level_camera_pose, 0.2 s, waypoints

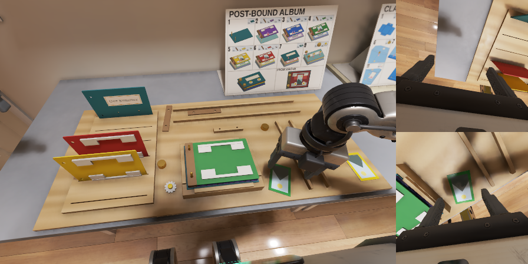R 230 391 191, 0 100 1, 95 1 -32, 78. L -480 250 262, 0 100 0, 99 0 11, 110. Base. Head -7 52. Camera 465, 0 79 62, 100 0 0
R558598298500600501595501468078 L380562316500600500599500511110 B500500500 E500500

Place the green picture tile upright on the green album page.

R557599298500600500595500468078
